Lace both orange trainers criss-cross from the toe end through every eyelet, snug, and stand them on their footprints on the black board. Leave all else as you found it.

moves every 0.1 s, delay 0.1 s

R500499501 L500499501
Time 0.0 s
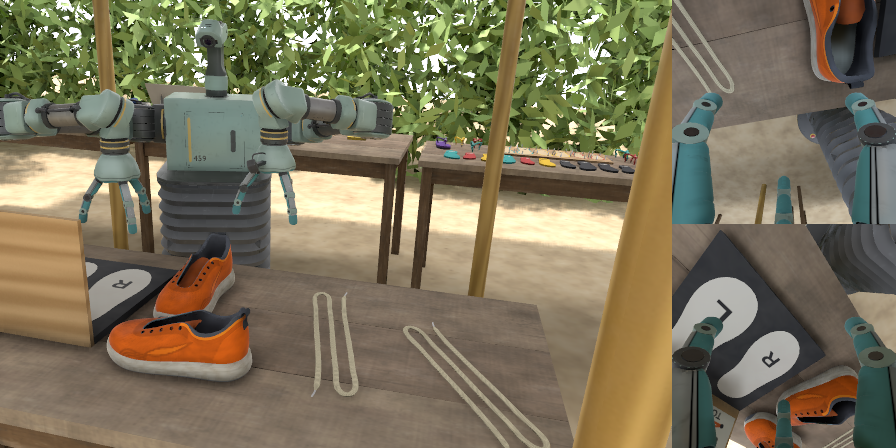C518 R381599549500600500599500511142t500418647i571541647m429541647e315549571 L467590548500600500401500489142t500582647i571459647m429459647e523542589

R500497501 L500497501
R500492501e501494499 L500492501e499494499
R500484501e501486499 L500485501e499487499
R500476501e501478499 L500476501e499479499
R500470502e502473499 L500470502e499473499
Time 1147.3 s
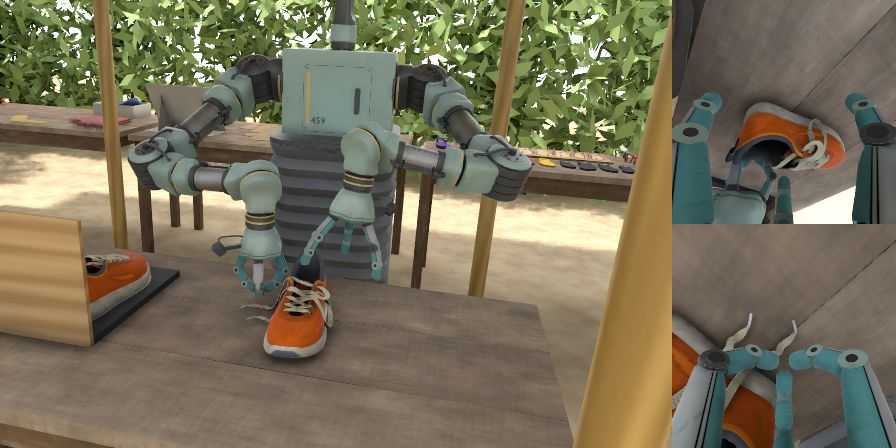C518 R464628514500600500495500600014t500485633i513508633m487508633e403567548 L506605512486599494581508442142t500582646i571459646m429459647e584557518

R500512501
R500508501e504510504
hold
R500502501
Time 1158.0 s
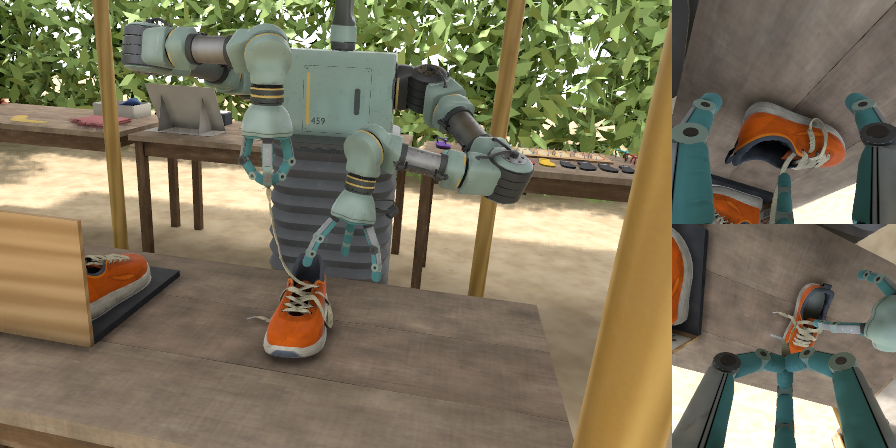C518 R471563502500600500592500461000t500494634i506505634m496504634e409505535 L507604511484598493580509441142t500582646i571459646m432461648e586557519

R540513522 L532495494500500498500
R532526524500499500500 L529500494
R525534523e517526489 L525502495
R515541516e509534491 L521503496501500499500
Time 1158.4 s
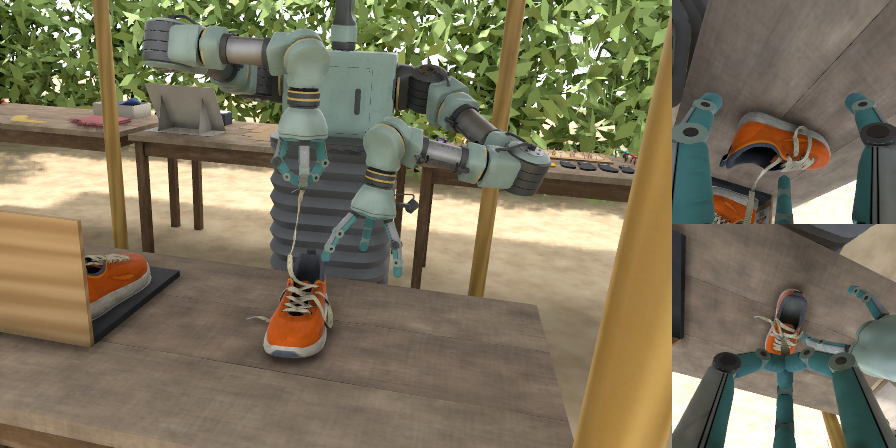C518 R486566508499600500592501462000t500494634i506505634m496504634e419505530 L518602509485599493580508441142t500582646i571459646m429460647e595555522

R507544509e504540493 L518504496
R501546503 L515504497
R499547502500499500500 L512504498
R499546501 L509503499
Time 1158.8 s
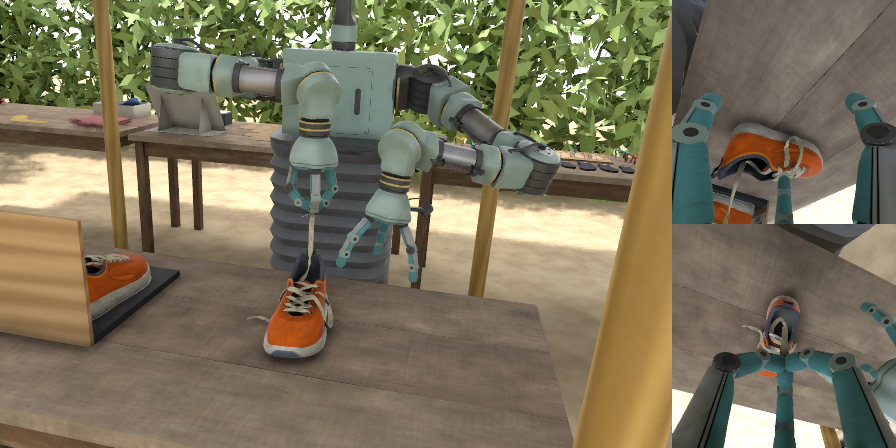C518 R490581512500600501593501462000t500494634i506505634m496504634e422516528 L524603507486599494580508441142t500582646i571459646m429460647e600555525

R499545500 L507502500
R499543497499499500500 L504501500500500499500
R499538495 L502500500
R499525495t500504495i493495493m506495493
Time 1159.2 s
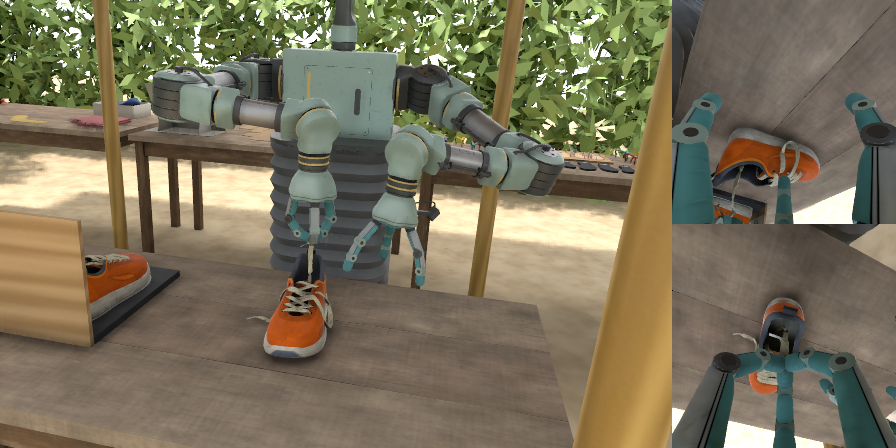C518 R490597511499600501593501463000t500494634i506505634m496504634e422529527 L527605506486599494580508441142t500582646i571459646m429460647e603556527

R498512498t500496498i501500497m497500497
Rt500491499i507503498m491504498
Rt500491501i507504500m490505500
Rt500494501m493504501
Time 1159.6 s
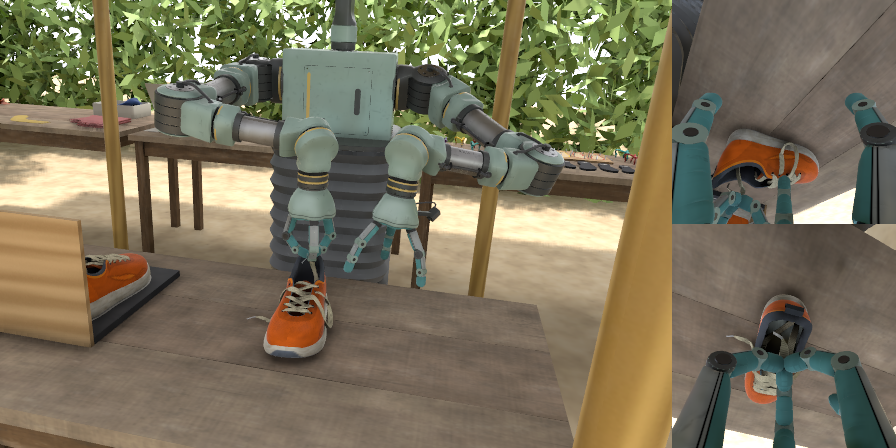C518 R490604510499600500593501464003t500490632i508505632m492505632e423534528 L528605506487599494580507441142t500582646i571459646m429460647e603556527

Rm497502501
hold
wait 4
R500496501
R500479501
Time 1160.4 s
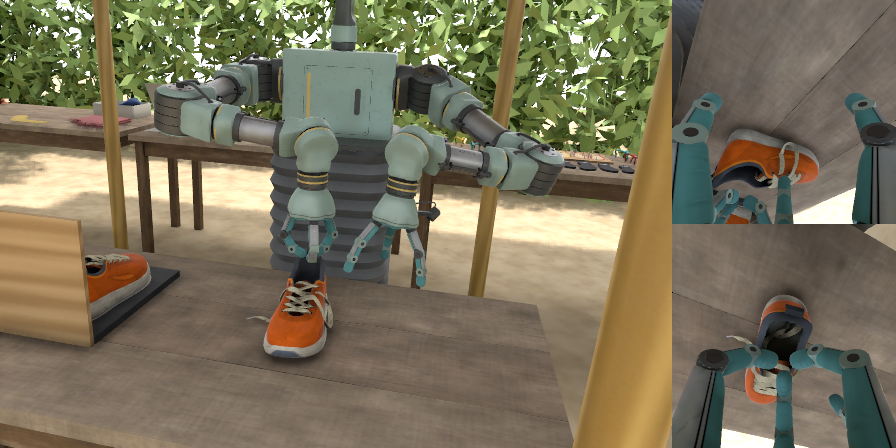C518 R490604510499600500593501464016t500484633i514508633m486508633e423534528 L528605506487599494580507441142t500582646i571459646m429460647e603556527

R500464501
R499465501
R499479502
hold
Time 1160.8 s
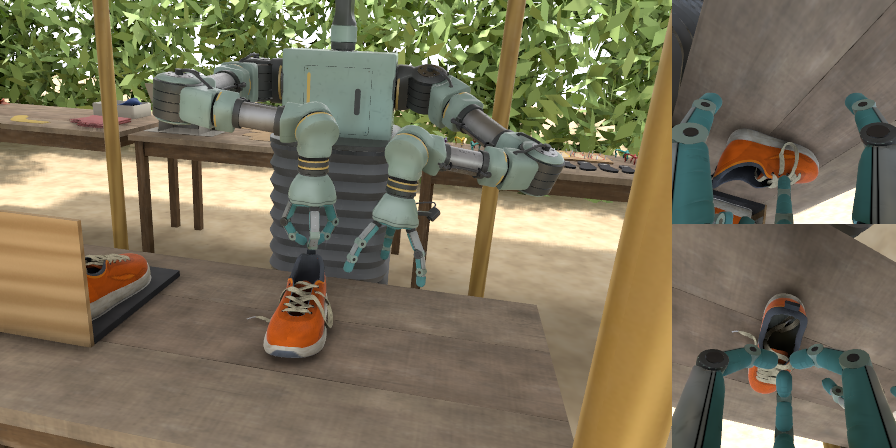C518 R490595510500600500593500464016t500484633i514508633m486508633e422527527 L528605506487599494580507441142t500582646i571459646m429460647e603556527

hold
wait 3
R499499501
R498499501
Re497508501
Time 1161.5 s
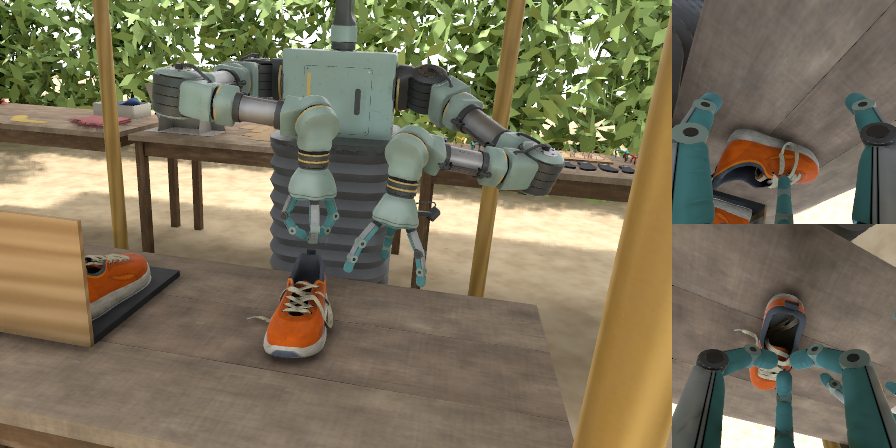C518 R490594510499600500593501464016t500484633i514508633m486508633e422526527 L528605506487599494580507441142t500582646i571459646m429460647e603556527

hold
hold
hold
hold
